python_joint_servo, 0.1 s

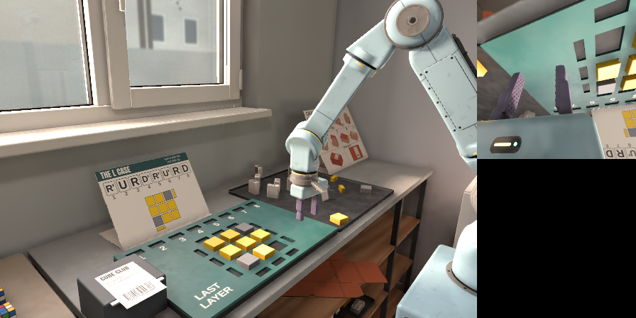R joints -19 27 -3 123 -6 35 12, 457 119 81, 0 0 -100, 12 99 0, 48. Torso joints 428. Camera 40 817 445, 65 -71 -26, -73 -68 1
arm.servo_j([-0.336, 0.472, -0.054, 2.144, -0.107, 0.608, 0.207])
arm.gripper.move(0.048)
torso.move(0.428)

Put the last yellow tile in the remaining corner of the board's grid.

arm.servo_j([-0.197, 0.442, -0.060, 2.206, -0.092, 0.569, 0.111])
